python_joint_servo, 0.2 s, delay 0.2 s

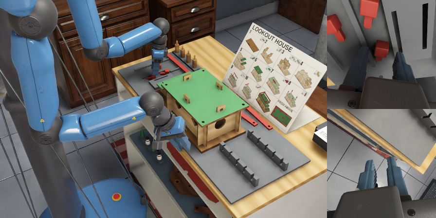R joints -11 -14 118 0 -78 -69, 432 -146 148, 42 9 -90, 90 -19 40, 20. L joints 39 -2 96 -6 -101 -34, 305 429 66, -17 -1 -98, 11 -99 -1, 40. Torso joints 802. Base. Camera 430 -1030 1063, -5 76 -65, 100 3 -5
right.servo_j([-0.192, -0.252, 2.066, 0.007, -1.370, -1.210])
right.gripper.move(0.020)
left.servo_j([0.688, -0.042, 1.667, -0.102, -1.768, -0.592])
left.gripper.move(0.040)
torso.move(0.802)
base.move(0.000, 0.000, 0.000)

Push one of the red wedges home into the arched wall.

right.servo_j([-0.192, -0.252, 2.066, 0.008, -1.370, -1.208])
left.servo_j([0.687, -0.039, 1.616, -0.101, -1.721, -0.585])
